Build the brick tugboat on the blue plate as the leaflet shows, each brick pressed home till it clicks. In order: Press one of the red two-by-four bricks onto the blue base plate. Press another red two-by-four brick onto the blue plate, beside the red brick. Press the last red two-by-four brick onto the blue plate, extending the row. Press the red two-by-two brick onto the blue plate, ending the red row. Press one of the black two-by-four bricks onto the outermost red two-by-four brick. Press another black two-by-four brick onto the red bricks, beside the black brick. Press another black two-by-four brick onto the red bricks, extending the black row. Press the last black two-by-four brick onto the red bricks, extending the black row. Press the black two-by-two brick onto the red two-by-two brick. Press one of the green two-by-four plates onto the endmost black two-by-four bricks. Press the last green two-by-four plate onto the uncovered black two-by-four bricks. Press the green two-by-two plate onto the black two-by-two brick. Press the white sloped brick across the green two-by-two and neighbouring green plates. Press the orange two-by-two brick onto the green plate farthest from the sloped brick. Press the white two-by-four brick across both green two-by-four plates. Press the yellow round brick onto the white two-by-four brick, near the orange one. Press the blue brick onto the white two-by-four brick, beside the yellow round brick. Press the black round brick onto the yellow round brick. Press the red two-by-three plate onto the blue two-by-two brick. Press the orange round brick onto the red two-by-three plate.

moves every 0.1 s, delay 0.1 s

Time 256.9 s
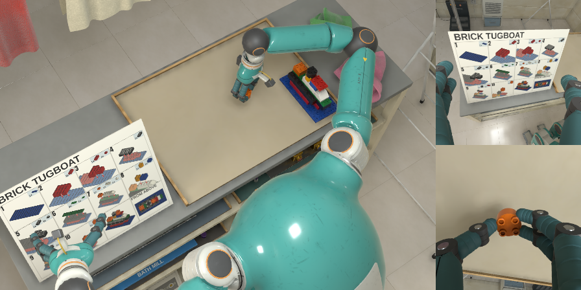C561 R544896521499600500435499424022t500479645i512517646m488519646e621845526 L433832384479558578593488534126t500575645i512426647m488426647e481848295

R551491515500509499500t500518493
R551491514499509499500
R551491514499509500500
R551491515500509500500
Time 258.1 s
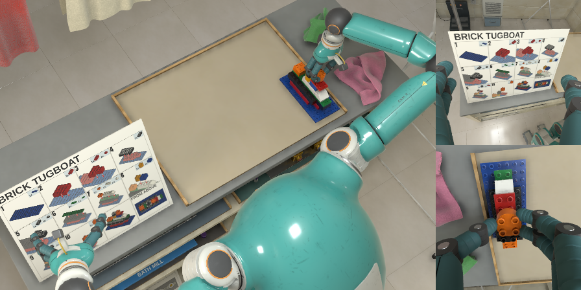C561 R593890533500600499415499448022t500478645i512517647m488519646e655824492 L433832384479558578593488534126t500575645i512426647m488426647e481848295

R500500500
hold
R499501500
R499505501
R500509502500500501500
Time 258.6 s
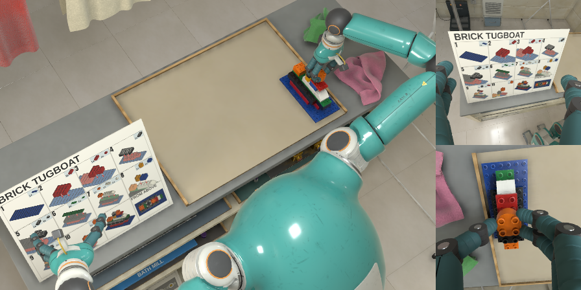C561 R594890533500600499415499448022t500478645i512517647m488519646e655824492 L433832384479558578593488534126t500575645i512426647m488426647e481848295

R500510502
R500508501
R499506500
R499505500
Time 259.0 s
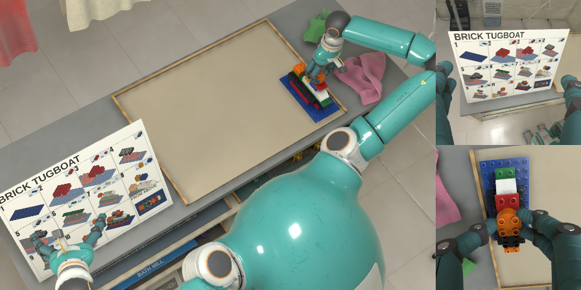C561 R593894533499600499415499448022t500478645i512517647m488519646e655824493 L433832384479558578593488534126t500575645i512426647m488426647e481848295

hold
Rt500519492i500483493m500485494
Rt500522491i500481492m500483494
Rt500525489i500479491m500481493
Rt500526488i500478490m500480492
R500504501499500501500
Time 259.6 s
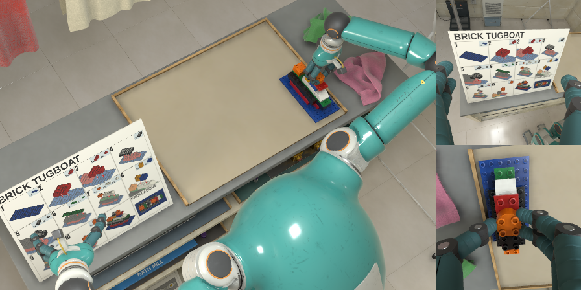C561 R593895533499600499415499448022t500479645i512517646m488518646e655824493 L433832384479558578593488534126t500575645i512426647m488426647e481848295

R500507501
R500509500499499502500
R500510500
R500509501499500501500
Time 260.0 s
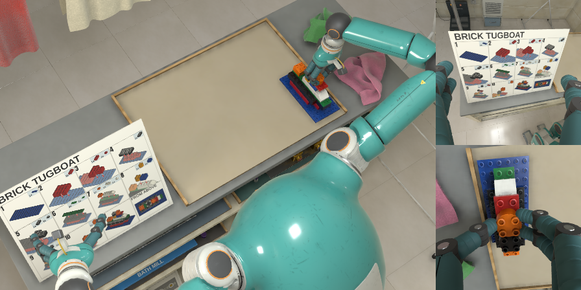C561 R593896533497600498415496447022t500479644i512517646m488518645e655824493 L433832384479558578593488534126t500575645i512426647m488426647e481848295

hold
hold
R500504500t500520492i500484494m500485495
R500499500t500507498i500494499m500495499
R500499500t500499500i500501500m500501500
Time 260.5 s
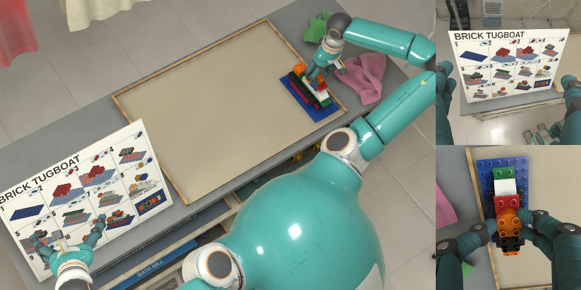C561 R594896533496600498415496447022t500479644i512517646m488519646e655824492 L433832383479558578593488534126t500575645i512426647m488426647e481848295

Rt500498500i500502500m500502500
Rt500497500i500502500m500503500
Rt500497500i500503500m500503500
hold
Rt500499500i500503500m500502500
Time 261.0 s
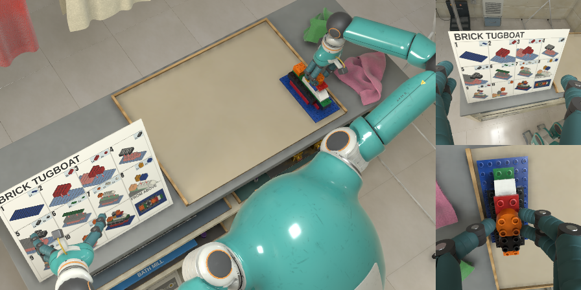C561 R594896533496600497415496447031t500474645i512521647m488523646e655823492 L433832384479558578593488534126t500575645i512426647m488426647e481848295

R500498500t500498500i500506500m500504500
R503490500t500489501i500514500m500513501
R507479500t500480501i500522500m500520501
R514470500501500499500m500518500
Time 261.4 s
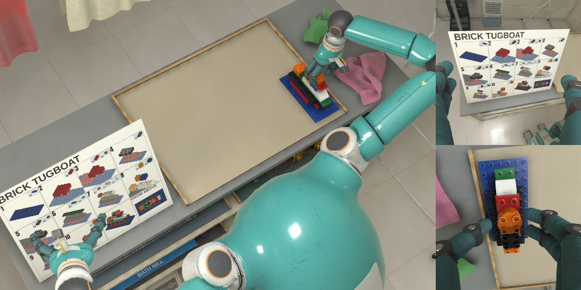C561 R594893533497600497415496447046t500468645i512530647m488531647e656823492 L433832384479558578593488534126t500575645i512426647m488426647e481848295

R521464500501500498500
R523463500501500498500
R522466501t500498500
R519471500501500499500e506500489
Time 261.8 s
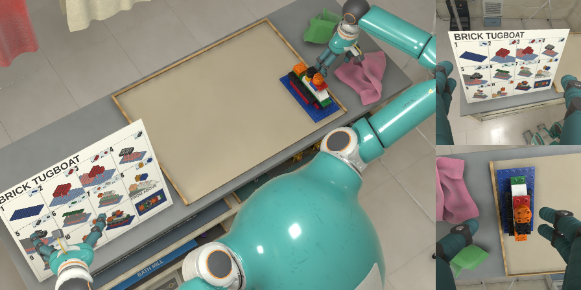C561 R603878533499600499415498447074t500454646i512545647m488545647e659821484 L433832384479558578593488534126t500575645i512426647m488426647e481848295

R516476500
R512482500
R508488500500500499500
R504494500
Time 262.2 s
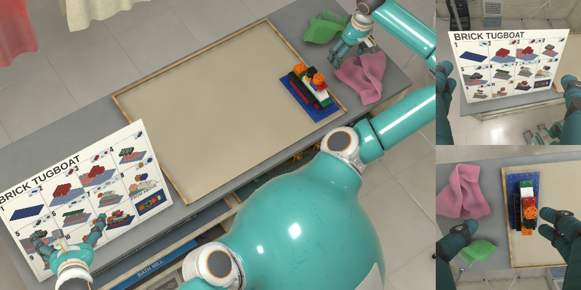C561 R609868533499600500415499447075t500454646i512545647m488545646e661820480 L433832384479558578593488534126t500575645i512426647m488426647e481848295

hold
hold
hold
hold
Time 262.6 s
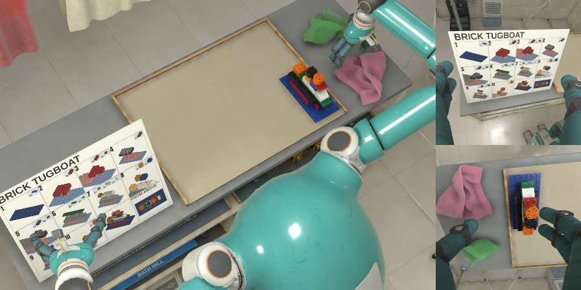C561 R610867533500600500415500447075t500454646i512545647m488546646e661820480 L433832384479558578593488534126t500575645i512426647m488426647e481848295

hold
hold
hold
hold
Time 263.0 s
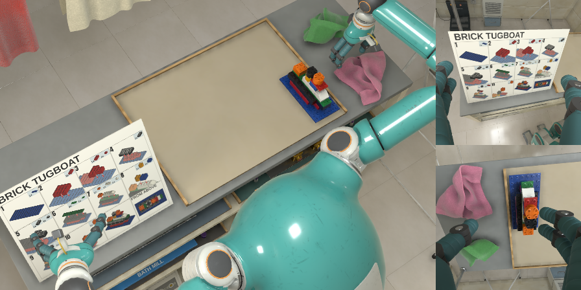C561 R610867533500600500415500447075t500454646i512545647m488546646e661820480 L433832384479558578593488534126t500575645i512426647m488426647e481848295

done
